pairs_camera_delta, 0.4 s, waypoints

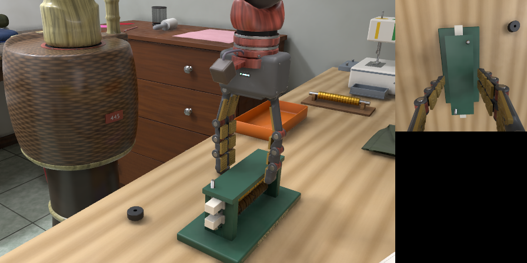R 80 51 614, -1 92 39, -81 -24 54, 68. Camera 383, 1 -93 -38

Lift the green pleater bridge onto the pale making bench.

position x=+0 y=+1 z=+0 rotation rx=+0.0 ry=-0.3 rz=+0.2 grip=-26
